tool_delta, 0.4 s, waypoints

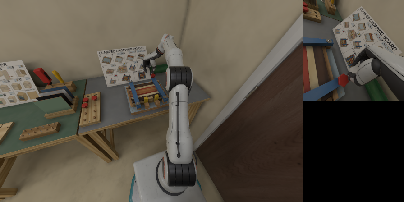R -18 484 811, 0 100 1, -86 -1 50, 14, tips 25 46 174, 22 101 178, 9 62 105, -14 57 94, -30 56 85. Base. Head -19 47. Camera 595, 0 73 68, 100 0 0

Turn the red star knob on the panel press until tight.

R516457501500500492511t495492502i500497500m500500499r500500500l500500499 B500500500
